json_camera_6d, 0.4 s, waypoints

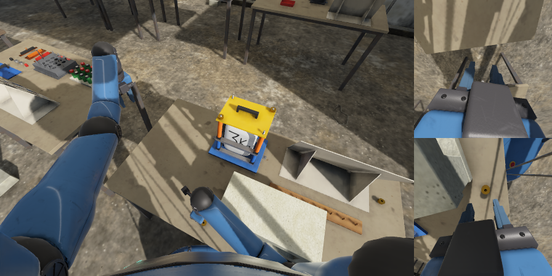R -18 319 775, -1 57 82, -53 70 -49, 45. L -353 -161 824, -1 58 82, -71 58 -41, 36. Base. Head 0 54. Camera 910, 0 -58 -81
{"right": {"position": [-0.018, 0.319, 0.775], "rotation": [0.849, 0.440, -0.291, -0.528, 0.696, -0.487], "gripper": 0.045}, "left": {"position": [-0.353, -0.161, 0.824], "rotation": [0.708, 0.578, -0.405, -0.706, 0.576, -0.412], "gripper": 0.036}, "base": [0.000, 0.000, 0.000], "head": [0.001, 0.948]}

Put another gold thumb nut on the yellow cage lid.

{"right": {"position": [-0.018, 0.336, 0.775], "rotation": [0.861, 0.414, -0.296, -0.509, 0.702, -0.498], "gripper": 0.045}, "left": {"position": [-0.353, -0.161, 0.824], "rotation": [0.708, 0.578, -0.405, -0.706, 0.576, -0.412], "gripper": 0.036}, "base": [0.000, 0.000, 0.000], "head": [0.001, 0.948]}
